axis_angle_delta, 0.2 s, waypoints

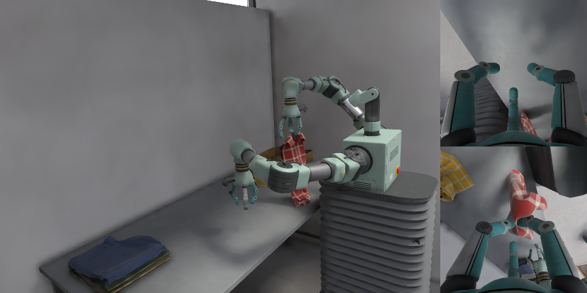R 386 49 1146, -1 0 -100, -58 82 1, 34, tips 0 -5 144, 10 8 146, -50 29 147. L 400 453 929, 0 -1 -100, 98 20 0, 55, tips 0 35 147, 31 -18 146, -31 -18 146. Base. Camera -368 1459 1492, 64 -73 -24, -76 -64 -8

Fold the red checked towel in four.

right position: 2.8 0.0 -1.0; rotation: 0.01 -0.18 0.98 2.8; gripper: 2.0; thumb: 0.0 0.7 -0.4; index: -1.2 -0.9 -0.7; middle: 0.0 0.0 0.0
left position: 0.0 0.0 0.0; gripper: 5.5; thumb: 0.0 0.0 0.0; index: 0.0 0.0 0.0; middle: 0.0 0.0 0.0
base: 0.0 0.0 0.0
